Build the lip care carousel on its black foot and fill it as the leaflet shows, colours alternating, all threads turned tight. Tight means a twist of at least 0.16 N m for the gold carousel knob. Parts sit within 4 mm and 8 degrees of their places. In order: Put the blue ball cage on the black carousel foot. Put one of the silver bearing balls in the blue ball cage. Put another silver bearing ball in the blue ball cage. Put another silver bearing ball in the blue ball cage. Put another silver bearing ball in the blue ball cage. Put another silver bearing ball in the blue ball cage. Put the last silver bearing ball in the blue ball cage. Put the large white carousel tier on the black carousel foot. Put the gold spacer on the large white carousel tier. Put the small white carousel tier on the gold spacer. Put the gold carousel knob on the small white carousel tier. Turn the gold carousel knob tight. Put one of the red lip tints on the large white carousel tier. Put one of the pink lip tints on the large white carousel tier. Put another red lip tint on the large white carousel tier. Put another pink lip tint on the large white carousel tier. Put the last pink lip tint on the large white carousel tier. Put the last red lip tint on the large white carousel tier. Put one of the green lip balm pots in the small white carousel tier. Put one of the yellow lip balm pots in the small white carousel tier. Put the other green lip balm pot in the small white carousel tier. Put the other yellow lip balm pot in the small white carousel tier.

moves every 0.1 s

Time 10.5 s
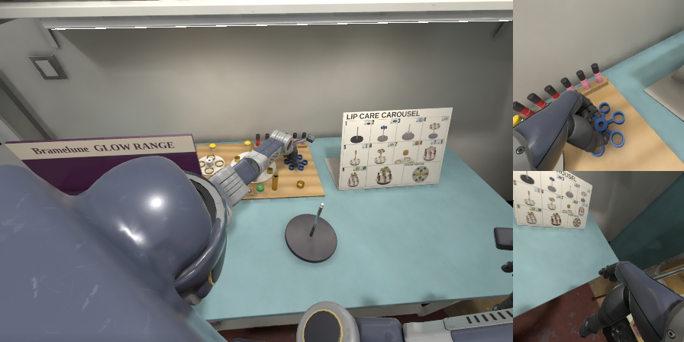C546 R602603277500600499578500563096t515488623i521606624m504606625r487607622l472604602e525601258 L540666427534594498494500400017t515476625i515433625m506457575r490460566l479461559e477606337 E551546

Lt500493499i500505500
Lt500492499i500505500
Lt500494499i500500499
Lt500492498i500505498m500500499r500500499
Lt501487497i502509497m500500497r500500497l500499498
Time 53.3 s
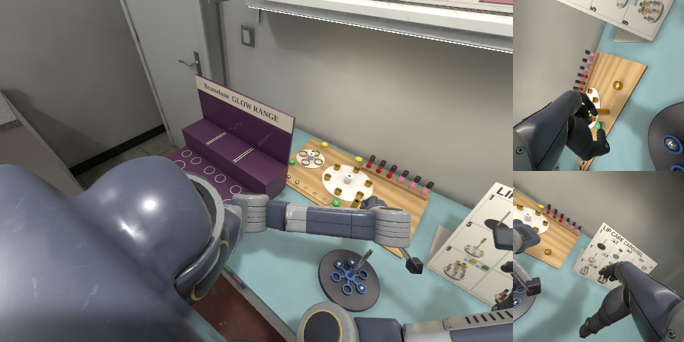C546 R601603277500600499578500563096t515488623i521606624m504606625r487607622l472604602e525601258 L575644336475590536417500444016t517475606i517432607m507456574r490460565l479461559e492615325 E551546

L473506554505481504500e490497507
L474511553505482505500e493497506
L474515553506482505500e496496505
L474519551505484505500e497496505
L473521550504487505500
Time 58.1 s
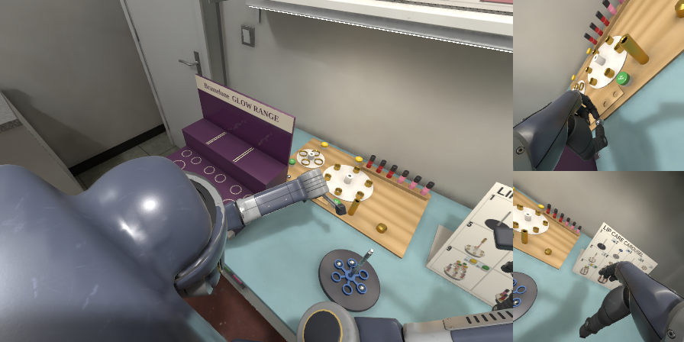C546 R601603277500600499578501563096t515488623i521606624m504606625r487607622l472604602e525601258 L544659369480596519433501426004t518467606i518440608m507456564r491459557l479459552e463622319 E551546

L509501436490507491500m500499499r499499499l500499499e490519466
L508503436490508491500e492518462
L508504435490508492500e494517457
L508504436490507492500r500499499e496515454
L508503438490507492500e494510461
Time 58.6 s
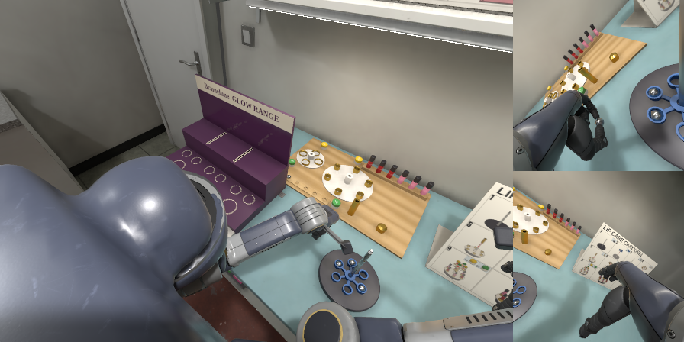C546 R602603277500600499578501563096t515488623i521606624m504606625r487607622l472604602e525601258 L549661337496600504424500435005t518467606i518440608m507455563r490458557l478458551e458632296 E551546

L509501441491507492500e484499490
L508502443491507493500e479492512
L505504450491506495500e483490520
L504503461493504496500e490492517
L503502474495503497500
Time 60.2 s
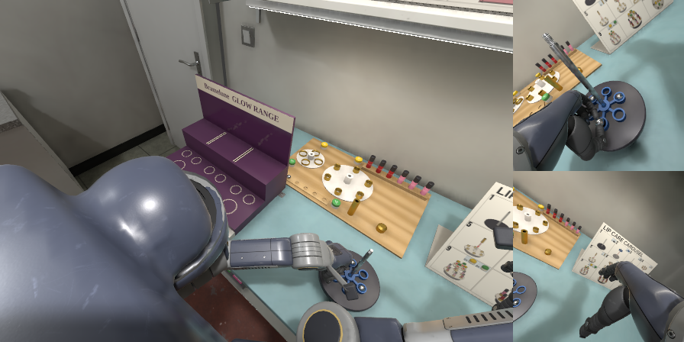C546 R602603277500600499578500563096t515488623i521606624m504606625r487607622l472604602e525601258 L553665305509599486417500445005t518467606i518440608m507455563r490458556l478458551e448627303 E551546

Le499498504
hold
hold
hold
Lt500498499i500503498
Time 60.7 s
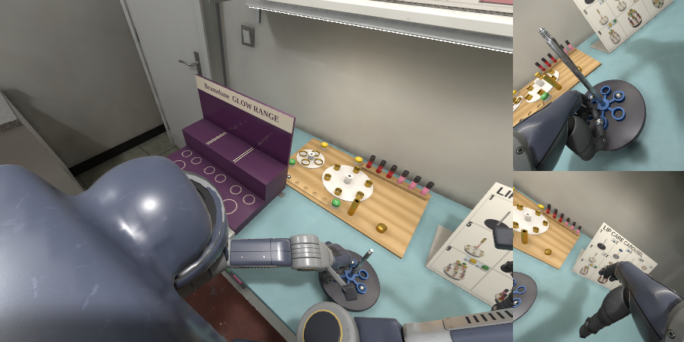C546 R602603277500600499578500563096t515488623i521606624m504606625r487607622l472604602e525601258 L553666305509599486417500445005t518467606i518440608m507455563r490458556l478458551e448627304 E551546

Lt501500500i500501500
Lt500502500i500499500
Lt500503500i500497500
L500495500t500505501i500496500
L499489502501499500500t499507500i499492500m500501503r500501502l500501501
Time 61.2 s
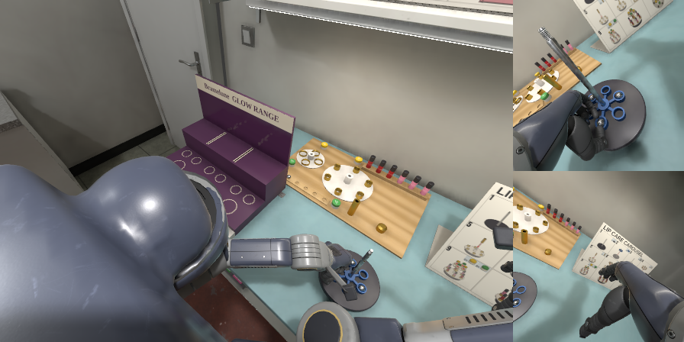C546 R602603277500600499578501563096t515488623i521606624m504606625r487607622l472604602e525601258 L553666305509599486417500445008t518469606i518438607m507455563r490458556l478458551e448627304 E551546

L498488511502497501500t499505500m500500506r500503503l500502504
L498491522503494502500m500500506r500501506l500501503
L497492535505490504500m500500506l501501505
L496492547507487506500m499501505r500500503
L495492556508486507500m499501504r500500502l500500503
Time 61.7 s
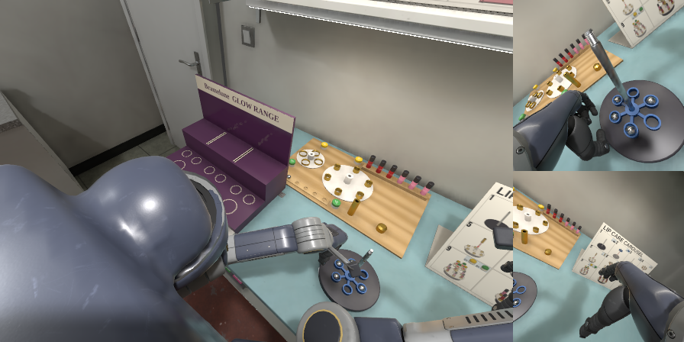C546 R602603277500600499578500563096t515488623i521606624m504606625r487607622l472604602e525601258 L552660322505600494426500433016t517475606i517431607m507456572r490460562l479460557e453629302 E551546

L494493560508485508500r500500502l500500502e521500516
L494493561508484508500r500500502l500500502e520491532
L495491563508483508500m500500501r500500502e520484540
L495491563507483509500r500500502e522480541
L496491562506483509500e524477539
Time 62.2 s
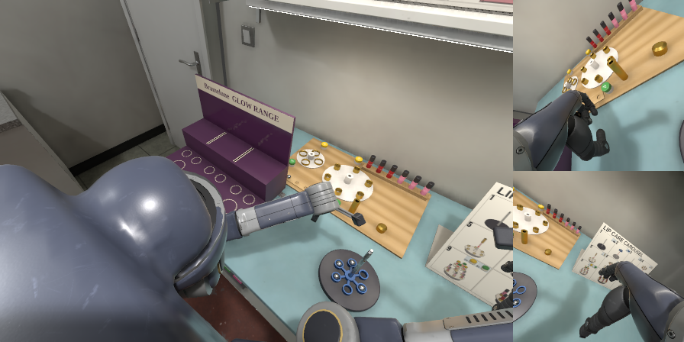C546 R602603277500600499578500563096t515488623i521606624m504606625r487607622l472604602e525601258 L548656357488599506449499414016t517475606i517431607m506457574r490460565l478460559e465624318 E551546

L496491563506484509500e526475536
L494492563506483510500e528473532
L489496561505482511500e531472528
L483500559504481512500e532472523
L476508550503481513500e530476515
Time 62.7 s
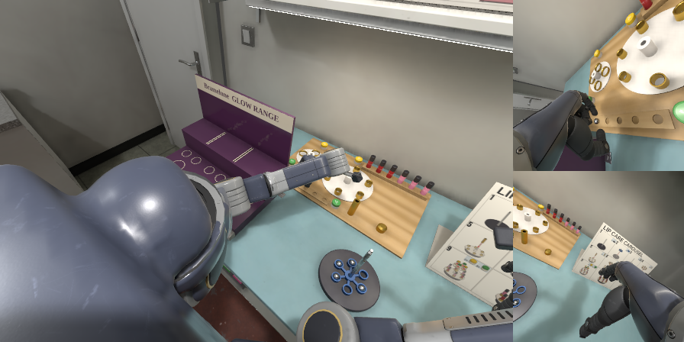C546 R601603277500600499578500563096t515488623i521606624m504606625r487607622l472604602e525601258 L542654391466594506481499402016t517475606i517431607m506457574r490460566l478460559e481609334 E551546

L471514537502482512500e526482509
L471515522502486510500
L476513511502491507500
L485508504501495504500
L492504500
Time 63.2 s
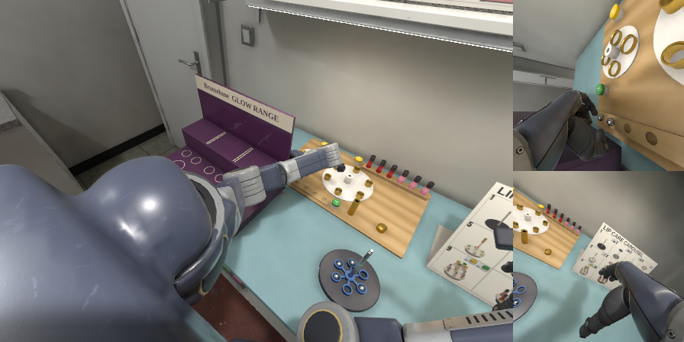C546 R601603277500600499578500563096t515488623i521606624m504606625r487607622l472604602e525600258 L529661403451587498505500400016t517475606i517431607m506457574r490460566l478460559e489604336 E551546

hold
hold
hold
hold
hold
L499506499500499500500t500499500i500501500
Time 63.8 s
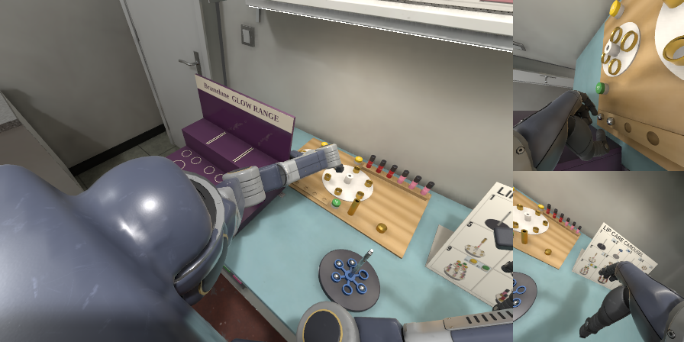C546 R601603277500600499578500563096t515488623i521606624m504606625r487607622l472604602e525600258 L528661403450587498505500400016t517475606i517431607m506457574r490460566l478460559e489604336 E551546

L499513499t500496499i500504499m500500498r500500498l501500499
L500516498t500499500i500501500m501500500r499500500l500501500
L500515498r500500501
L500508498m500500501r500500501
hold
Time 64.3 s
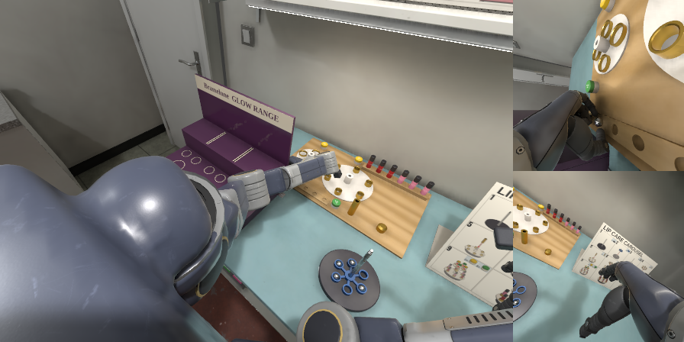C546 R601603277500600499578501563096t515488623i521606624m504606625r487607622l472604602e525600258 L528669403450587497506500400014t517474606i517432607m507457574r490460566l478461559e491605334 E551546

L499499499
hold
Lt500496500i500504500
Lt501495500
Li501505500
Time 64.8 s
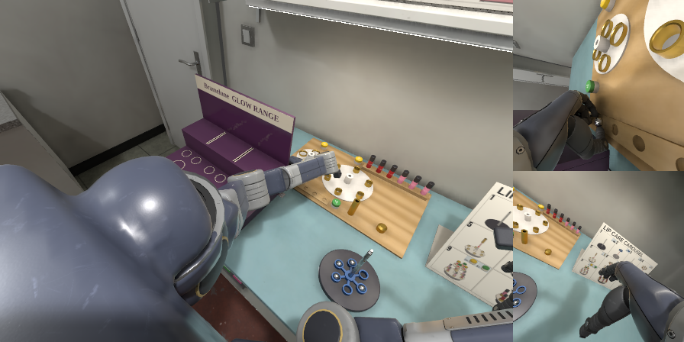C546 R601603277500600499578501563096t515488623i521606624m504606625r487607622l472604602e525600258 L528669403450587497506500400009t517470606i518435607m506457574r490460566l478461559e491605335 E551546

Li500505500
Li501505500
Lt500499500i501505500
Lt500498500i500499500
Lt500500499i500501499
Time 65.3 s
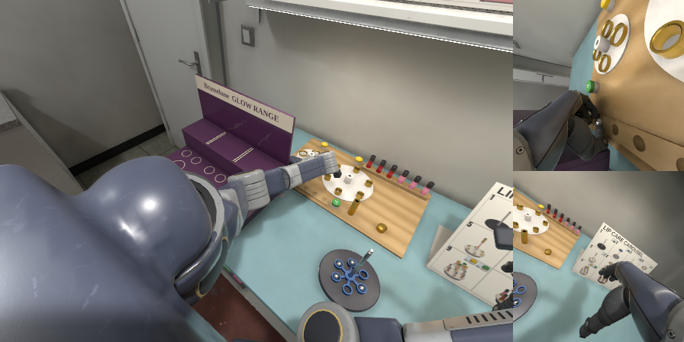C546 R601603277500600499578500563096t515488623i521606624m504606625r487607622l472604602e525600258 L528668403450587497506500400006t518469606i518439608m506457574r490460566l478461559e491605335 E551546

Lt500497498i500503498m500500498r500500497l501499498
Li501506498m500500497l501499497
L500498499t500498499i500503499m500500497r500500497
L501492498t500499500m500500497r500500497l500500498
L503483498500501500500m500500497r500500497l500500498
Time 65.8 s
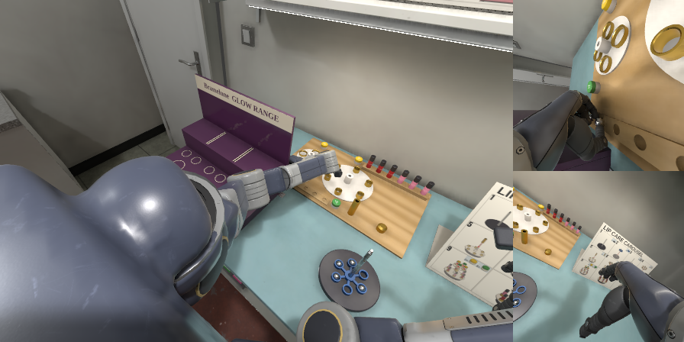C546 R601603277500600499578501563096t515488623i521606624m504606625r487607622l472604602e525600258 L529668403450587497506500400004t518468606i518440607m506457571r490460562l479460556e491605335 E551546

L509472499500504500500m500500497
L517463499500508500500r500499498l500499498
L524454499500511501500
L528448499500513501500e506480511
L531445499500514500500e508477511
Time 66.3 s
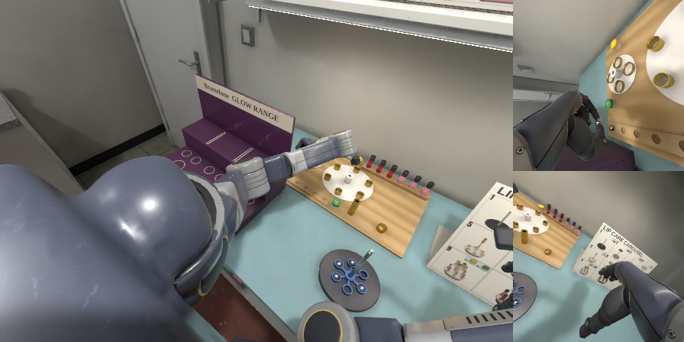C546 R601603277500600499578501563096t515488623i521606624m504606625r487607622l472604602e525600258 L541643404450586507487500401004t518468606i518440607m506457568r490459560l478459554e491599339 E551546

L531444498500515500500e509477510
L531444491500517500500e507479508
L529447482500519500500e503483507
L524455468500520500500
L517465456500522500500t500498499i500503499m500499499r500499500
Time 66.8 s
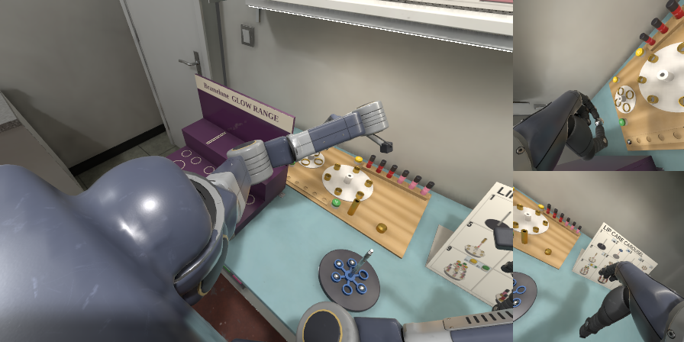C546 R601603277500600499578501563096t515488623i521606624m504606625r487607622l472604602e525601258 L555618397455586522457500410004t518468606i518440607m506457568r490459560l478459554e492590343 E551546

L509477446500522500500i501504499m500499498r500499499
L503489439499520500500t501497498m500499498r500499498l500499499e484513498
L498498435499519500500t501496498i501505498m500500497l500499498e485515496
L495504434499518501500i501506497m500499497r500499498e487517493
L494506434499518501500t500495498r500499498e490517492
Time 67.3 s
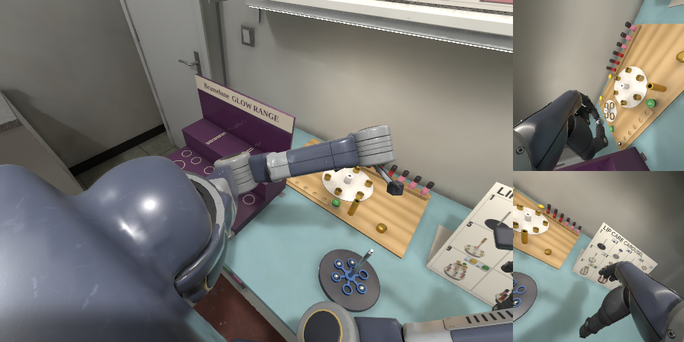C546 R601603277500600499578501563096t515488623i521606624m504606625r487607622l472604602e525601258 L557613361468586539423500436005t518468606i518440608m506455564r490458557l478458552e484597342 E551546

L494507434499518500500t500494497i501507497l500500499e493516491
L493507434499517500500e497515491
L493507434499517500500e502513491
L493507434499517501500e507511491
L494507434499517501500e512509491
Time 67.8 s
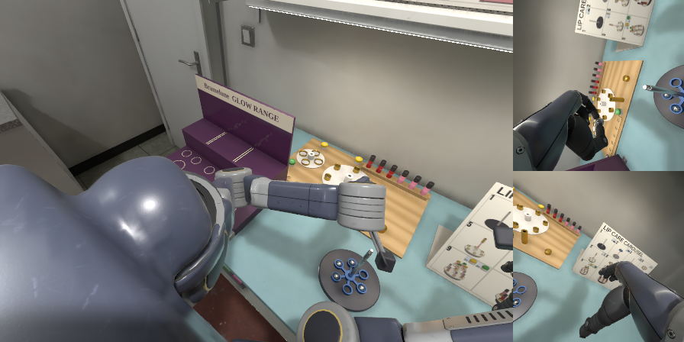C546 R601603277500600499578501563096t515488623i521606624m504606625r487607622l472604602e525601258 L554616330482586547407500463005t518467606i518440608m506455563r490457556l478458551e483605337 E551546

L494507434499518500500
L494508434499518500500
L495512436500519501500
L496515446500518501500
L498510469499511500500
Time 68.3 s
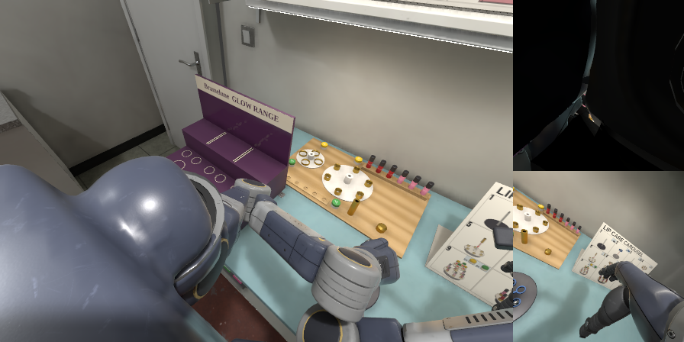C546 R601603277500600499578501563096t515488623i521606624m504606625r487607622l472604602e525601258 L552622295500586551400500500005t518467606i518440608m506455563r490457556l478458551e492610331 E551546

L499503490
Lt500495497i501506497
Lt500497498i501504498
Lt500498499m500501501r500500501l501500501
Re512512494 Lm500501502r500501502l501501502
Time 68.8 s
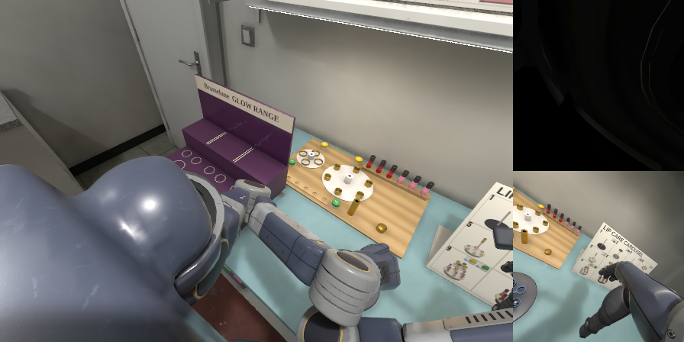C546 R601603277500600499578501563096t515488623i521606624m504606625r487607622l472604602e525601258 L552622294500587550400500501005t518467606i518440608m506455563r490457556l478458551e492610330 E551546

Re524524488 Lm500501503
Re528526485 Lr500501502e502497502
Re528522485
Re528519484
Re528517483
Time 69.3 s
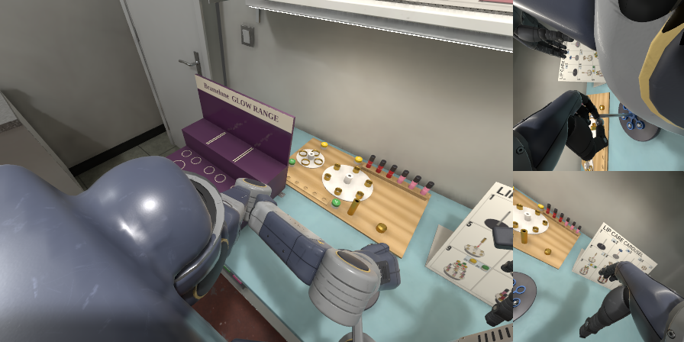C546 R602603277500600499578500563096t515488623i521606624m504606625r487607622l472604602e539613250 L552622295500587550400500500004t518468606i518440608m506456566r490458559l479459553e492609331 E551546

Re527514484
Re526512484
R499500499e526510484
Re518506488
hold
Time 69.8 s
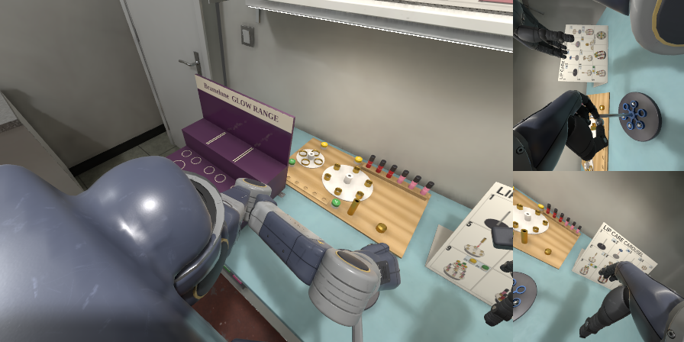C546 R601603277500600499578500563096t515488623i521606624m504606625r487607622l472604602e552619242 L552622295500587550400500500004t518468606i518440608m506456566r490458559l479459553e492610331 E551546

hold
hold
L500505499500502500500
L502513499500504500500
L504524499500508500500
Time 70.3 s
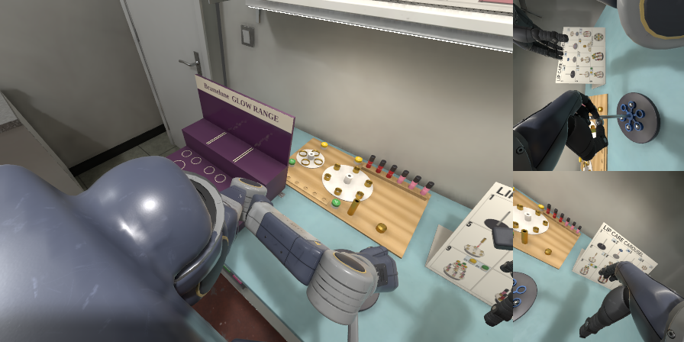C546 R601603277500600500578500563096t515488623i521606624m504606625r487607622l472604602e552619242 L552625295502587550400500503004t518468606i518440608m506456566r490458559l479459553e489610332 E551546

L505534499500512500500
L506543500500515500500m500500501l500500501e464492512
L508549502500517499500t500497498i501505498m500499500e467487514
L508550504499517500500t500496498m500500499r499499499l500500499e472485513
L507545505499516500500i501506497m500499498r499499498l500499498e480486511
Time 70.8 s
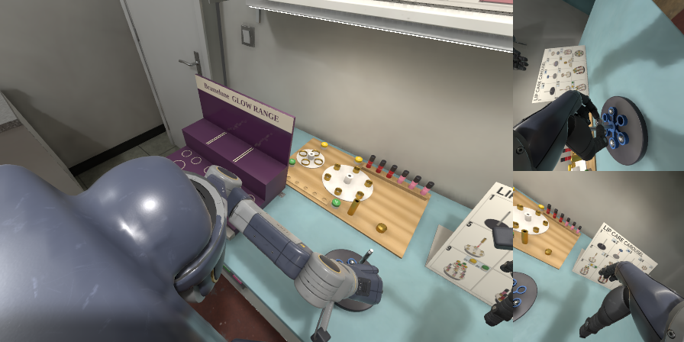C546 R601603277500600500578500563096t515488623i521606624m504606625r487607622l472604602e552619241 L558652296516587547406499533005t518468606i519440608m506456566r490458559l478459553e473606337 E551546

L505535505499513499500t500495498i501507497m500500497e488488508
L504524505500509499500t500494497r500499498
L502513504500505500500
L501506501499503500500t500495497i501506497l500500499
Lt500497498i501504498
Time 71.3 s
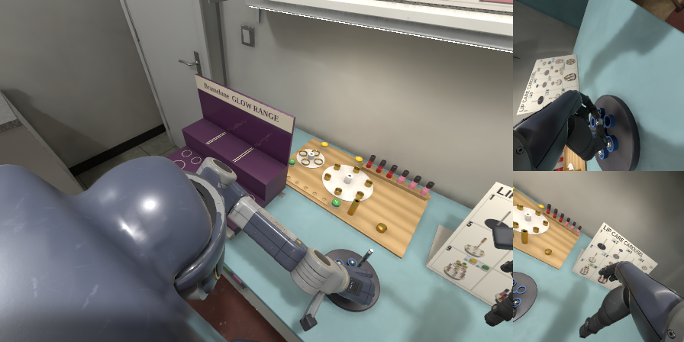C546 R601603277500600500578500563096t515488623i521606624m504606625r487607622l472604602e552619242 L560661298522587544411500545005t518468607i519440608m506456563r490457556l478458551e469602340 E551546

Li500504498m500500501r500501501l501500501
Lt500498499m500500502r500501502l501501502
Lm500500503
hold
hold
L500504499
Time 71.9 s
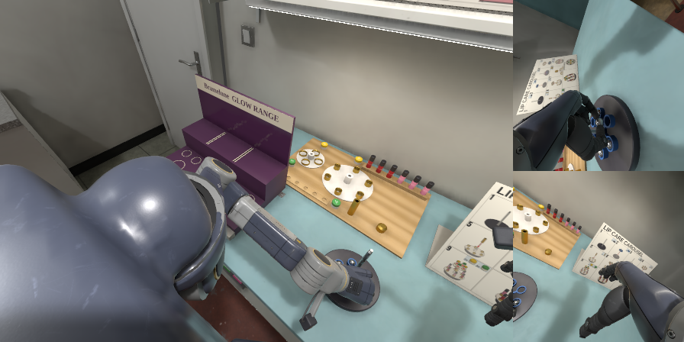C546 R601603277500600500578500563096t515488623i521606624m504606625r487607622l472604602e552619242 L560661298522587544411500545005t518468607i518440608m506456566r490458558l479459553e469602340 E551546

L501508499
L501509499
L500507499
L499504499
hold
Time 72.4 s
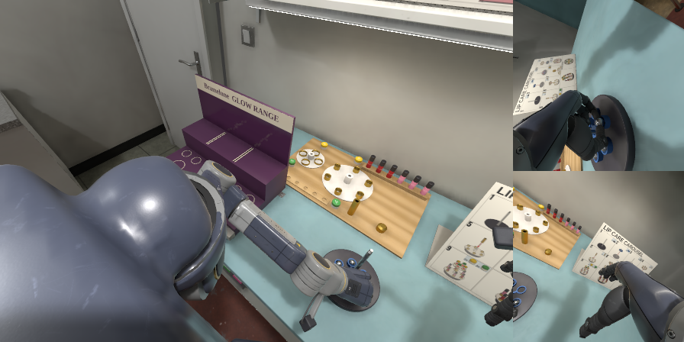C546 R601603277500600500578500563096t515488623i521606624m504606625r487607622l472604602e552619242 L560665298523587544411500545005t518468607i518440608m506456566r490458558l479459553e469604339 E551546

Lt500497498r500500501l500500501
Lt500496498i501505498r500500499
Lt500497498i501504498m500500499r500500499l500499500
Lt500499500i500501500m500500499r500500499l500500499
Lt500501500i500499500m500500501
Lt500503500i500498500m500500501
L500500499t500504500i499496500
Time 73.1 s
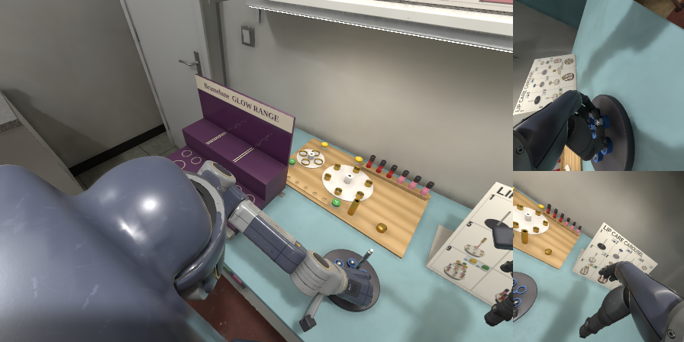C546 R601603277500600500578500563096t515488623i521606624m504606625r487607622l472604602e552619242 L560665298523587544411500545007t518469606i518439608m506456566r490458558l478459553e469604339 E551546

L500493499t500505502i499495500
L499483497501499500500t500507501i499491500m500501503r500501504l501501502
L495471489501495500500t499503500i499494500m500501505l501502503
L491461481501490500500i499497500m500500506l501501505
L490452475501487500500r500499503
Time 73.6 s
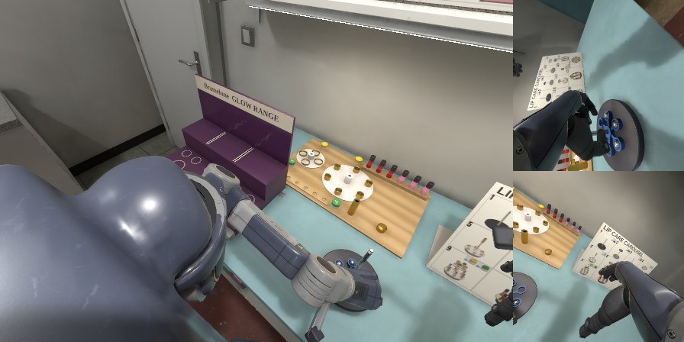C546 R601603277500600500578500563096t515488623i521606624m504606625r487607622l472604602e552619241 L558650293518586547407500536016t517475607i517431608m506456572r490459562l479461557e471605338 E551546

L489447475501485500500i500501500m500500503r500500502l500500503e534523480
L490448485501482500500r500500502e541521476
L492451498501480500500r500500502l500500502e543516476
L496460515501480501500r500500502e534507484
L501471531502480501500r500501501e519498495
